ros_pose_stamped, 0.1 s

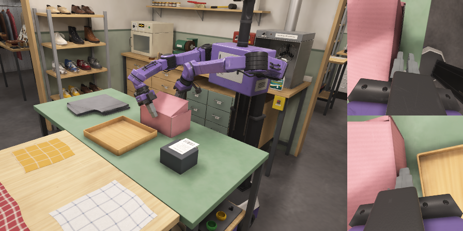R 605 -51 96, -22 46 -86, 96 25 -12, 0. L 434 -89 139, 7 -42 -91, -99 -17 0, 11. Base. Camera 1216 920 607, -55 -73 -41, -81 59 5
right_pose: {position: {x: 0.6052, y: -0.0512, z: 0.0961}, orientation: {x: -0.601, y: -0.755, z: -0.112, w: 0.238}}
right_gripper: {position: 0.0000}
left_pose: {position: {x: 0.4335, y: -0.0888, z: 0.1387}, orientation: {x: 0.746, y: -0.629, z: 0.166, w: 0.139}}
left_gripper: {position: 0.0113}
base: {forward: 0.0000, left: 0.0000, turn_left: 0.000}

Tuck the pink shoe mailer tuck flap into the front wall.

right_pose: {position: {x: 0.6076, y: -0.0545, z: 0.1312}, orientation: {x: -0.599, y: -0.756, z: -0.114, w: 0.237}}
left_pose: {position: {x: 0.4097, y: -0.0457, z: 0.1523}, orientation: {x: 0.747, y: -0.629, z: 0.166, w: 0.139}}
left_gripper: {position: 0.0270}
base: {forward: 0.0001, left: 0.0000, turn_left: 0.000}
